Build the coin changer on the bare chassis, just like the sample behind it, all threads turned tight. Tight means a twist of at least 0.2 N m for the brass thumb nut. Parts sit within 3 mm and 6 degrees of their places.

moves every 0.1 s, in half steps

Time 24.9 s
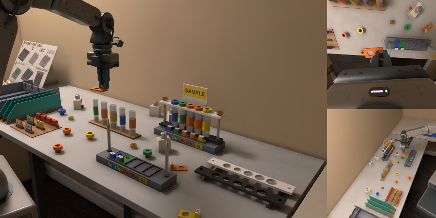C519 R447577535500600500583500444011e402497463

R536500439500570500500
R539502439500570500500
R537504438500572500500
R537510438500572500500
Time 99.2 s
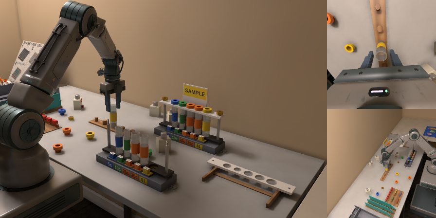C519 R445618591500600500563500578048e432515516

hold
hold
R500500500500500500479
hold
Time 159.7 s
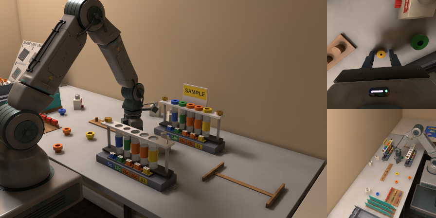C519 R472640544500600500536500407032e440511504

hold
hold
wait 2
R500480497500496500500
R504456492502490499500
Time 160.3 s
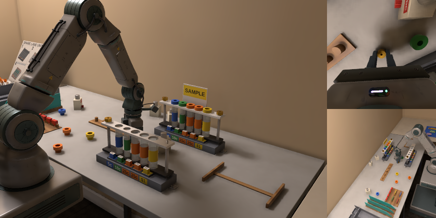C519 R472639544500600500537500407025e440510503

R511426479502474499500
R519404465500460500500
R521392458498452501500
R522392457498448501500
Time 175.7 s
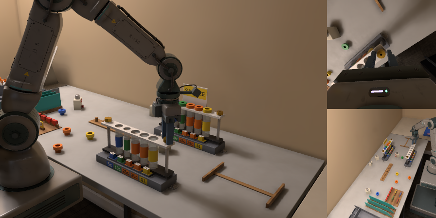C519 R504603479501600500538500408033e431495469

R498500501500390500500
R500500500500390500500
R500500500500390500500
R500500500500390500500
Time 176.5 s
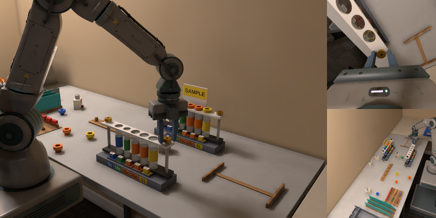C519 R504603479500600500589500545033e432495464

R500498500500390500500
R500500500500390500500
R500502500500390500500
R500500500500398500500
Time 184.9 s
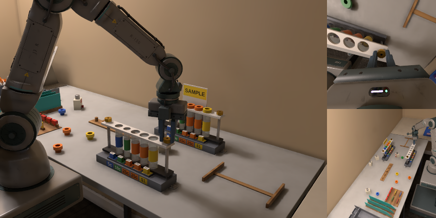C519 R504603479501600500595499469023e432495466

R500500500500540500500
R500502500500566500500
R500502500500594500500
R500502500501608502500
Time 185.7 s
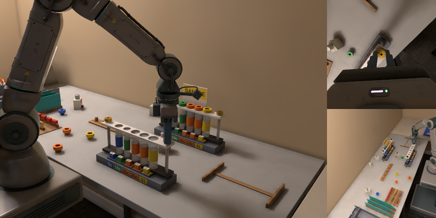C519 R504603479500600500495500400023e431495470

R502502499500552500500
R502502499500538500500
R502502499500536500500
R502502499500536500500
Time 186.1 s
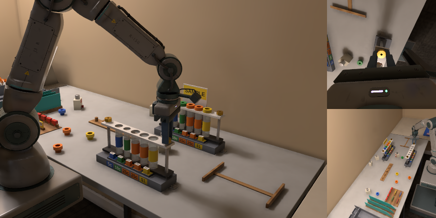C519 R504603479500600500462500407023e431496471

R502502499500542500500
R502502499500568500500
R502502499500594500500
R502502499500606500500
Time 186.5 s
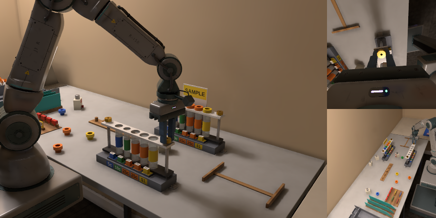C519 R504603479500600500423500437023e431496473

R502502499500610500500
R502502499500610500500
R502502499500606500500
R500502497500580500500
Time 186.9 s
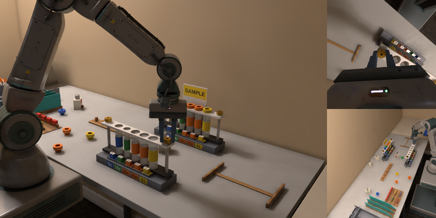C519 R504603479500600500401500512023e431496477

R500502497500552500500
R500502497500540500500
R500502497500538500500
R500502497500536500500
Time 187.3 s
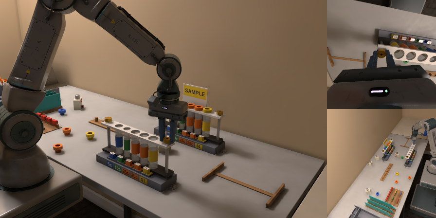C519 R504603479500600500411500545023e430496479

R500502497500540500500
R500502497500566500500
R500502497500580500510
R499502498500516500500
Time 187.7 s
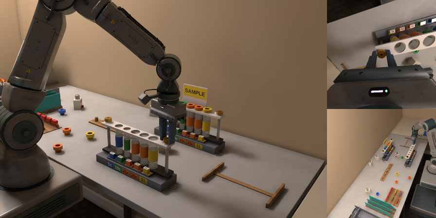C519 R504603479500600500439500579033e430497481

R500500500500436500500
R500498500500396500500
R500500500500388500500
R500500500500388500500
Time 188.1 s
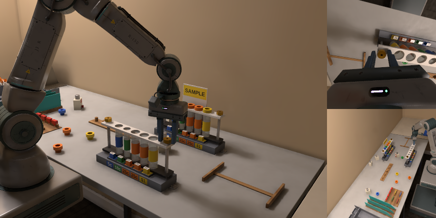C519 R504603479500600500404500529033e431496478

R500500500500390500500
R500500500500390500500
R500500500500388500500
R500500500500388500500
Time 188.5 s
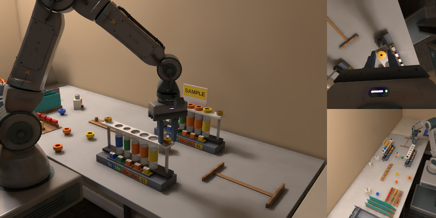C519 R504603479500600500414500449033e431496474

R500500500500390500500
R500500500500390500500
R500498500500388500500
R500498500500388500500
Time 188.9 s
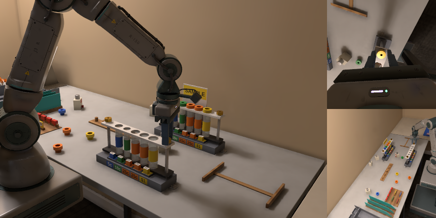C519 R504603479501600500480500402033e431495471

R500500500500390500500
R500500500500390500500
R500500500500390500500
R500500500500388500500
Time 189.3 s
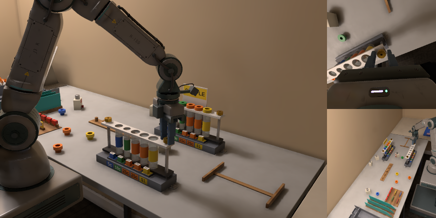C519 R504603479500600500558500419033e432495468

R500500500500388500500
R500500500500390500500
R500500500500390500500
R500500500500388500500
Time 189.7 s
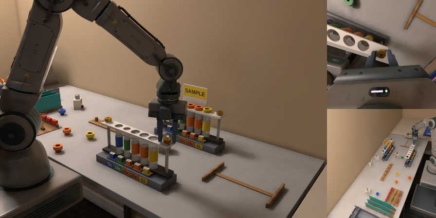C519 R504603479500600500599500488033e432495466

R500500500500396500500
R500500500500434500500
hold
hold
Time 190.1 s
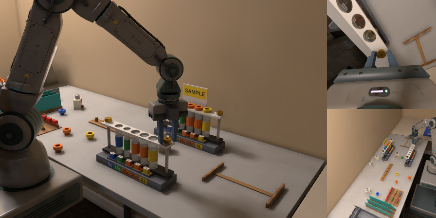C519 R504603479500600500593500538033e433495464

hold
R500500500502540499480
R500500500500580500500
R500500500500596500500
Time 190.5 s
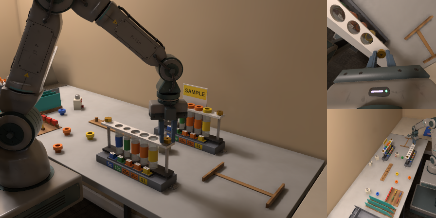C519 R504603479500600500600500510025e432495465

R500500500500596500500
R500500500500596500500
R500500500500598500500e498500504
R500500500500598500500
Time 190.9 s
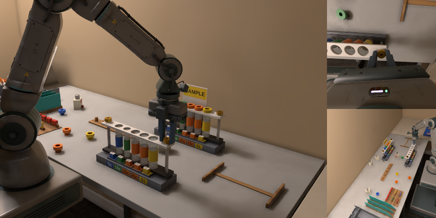C519 R504603479501600500581500441025e432495467

R500500500500596500500
R500500500500596500500
R500500500500596500500
R500500500501596502500
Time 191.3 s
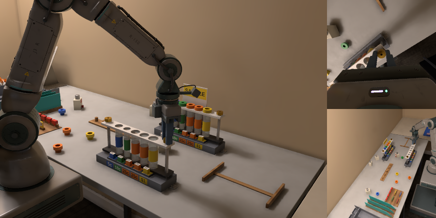C519 R504603479501600500522500403025e431495469

R500500500501594502500
R502500499500578500500
R502500499500560500500
R502500499500550500500
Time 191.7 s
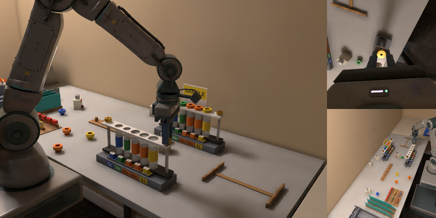C519 R504603479500600500465500406025e431496471

R502500499500548500500
R502500499500550500500
R502500499500550500500
R502500499500548500500
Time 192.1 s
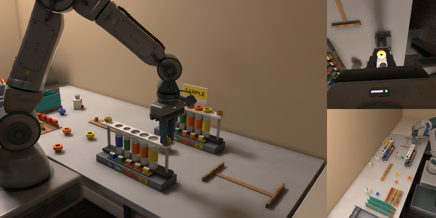C519 R504603479500600500433500426025e431496473

R502500499500548500500
R502500499500550500500
R502500499500550500500
R502500499500548500500
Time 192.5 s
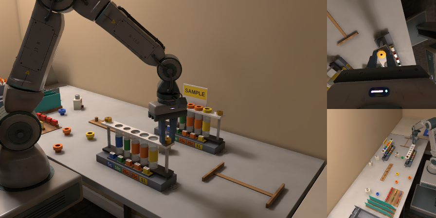C519 R504603479500600501411500455025e431496474

R502500499500548500500
R502500499500548500500
R502500499500550500500
R502500499499550498500
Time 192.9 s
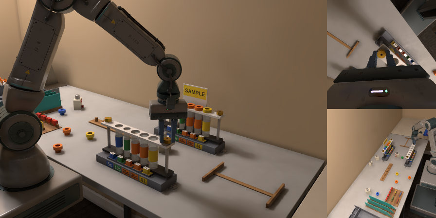C519 R504603479500600501401500490025e431496476

R500500500499546498500
R500500500500534500500
R500500500500522500500
R500500500500518500500
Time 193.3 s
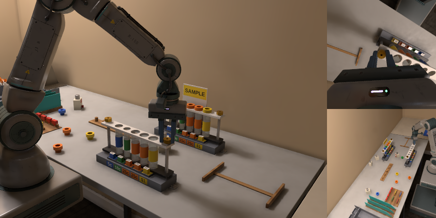C519 R504603479501600500401501516023e430496477

R501500502500518500500
R500500500500494500500
hold
R500500500500494500500
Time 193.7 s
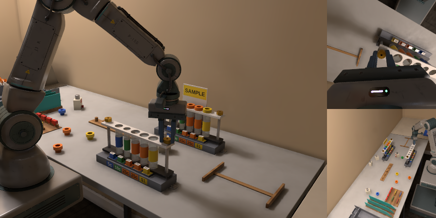C519 R504603479501600500401501517023e430496477

hold
hold
R500500500500508500500
R500500500500518500500
R500500500500522500500
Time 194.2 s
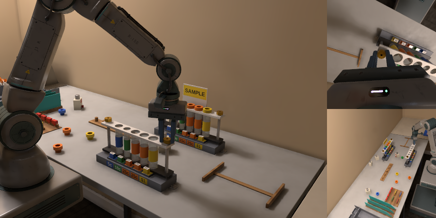C519 R504603479501600500403501523023e430496478

R500500500500520500500
R500500500500514500500
hold
hold
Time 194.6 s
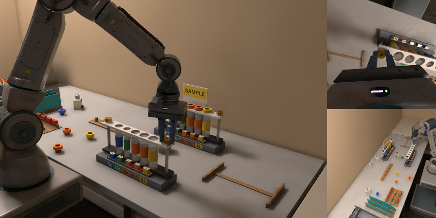C519 R504603479500600500405500532023e430496478

R500500500500510500500
R500500500500518500500
R500500500500514500500
hold
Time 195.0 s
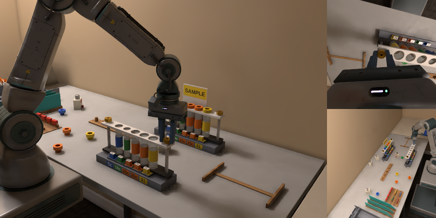C519 R504603479500600500408500539023e430496478

hold
R500500500500502500514
hold
hold
